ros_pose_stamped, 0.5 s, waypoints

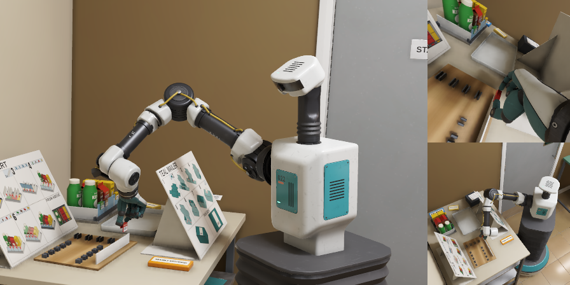R 341 -478 933, 11 -13 -99, -77 -64 0, 15, tips 18 26 107, 17 66 108, 6 45 63, -10 42 56, -22 41 51. Base. Camera 1129 1158 1470, -56 -82 -14, -83 56 5
pose: {position: {x: 0.3410, y: -0.4779, z: 0.9330}, orientation: {x: 0.903, y: -0.421, z: 0.077, w: 0.037}}
gripper: {position: 0.0147}
thumb: {thumb_x: 0.0177, thumb_y: 0.0259, thumb_z: 0.1068}
index: {index_x: 0.0172, index_y: 0.0662, index_z: 0.1085}
middle: {middle_x: 0.0063, middle_y: 0.0449, middle_z: 0.0630}
ring: {ring_x: -0.0099, ring_y: 0.0424, ring_z: 0.0561}
little: {little_x: -0.0216, little_y: 0.0413, little_z: 0.0510}
base: {forward: 0.0000, left: 0.0000, turn_left: 0.000}

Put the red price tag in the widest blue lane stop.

pose: {position: {x: 0.3573, y: -0.6561, z: 1.0237}, orientation: {x: 0.920, y: -0.381, z: 0.079, w: 0.034}}
gripper: {position: 0.0000}
thumb: {thumb_x: 0.0171, thumb_y: 0.0301, thumb_z: 0.1045}
index: {index_x: 0.0183, index_y: 0.0594, index_z: 0.1058}
ring: {ring_x: -0.0100, ring_y: 0.0426, ring_z: 0.0558}
little: {little_x: -0.0212, little_y: 0.0413, little_z: 0.0510}
base: {forward: -0.0001, left: -0.0001, turn_left: 0.000}
